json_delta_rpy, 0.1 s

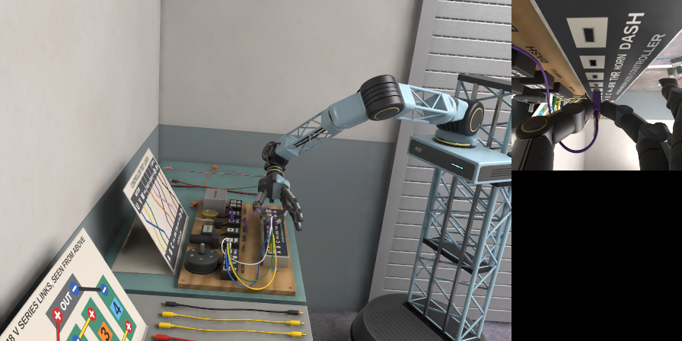R 821 11 919, 35 74 -58, -89 45 3, 5, tips 0 -16 174, 30 95 176, 0 13 177, -30 95 176. Base. Camera 1527 1372 1612, -40 -86 -32, -92 39 8

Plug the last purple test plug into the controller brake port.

{"arm": {"position": {"x": 0.0, "y": 0.3, "z": -1.9}, "grip": 0.00}}
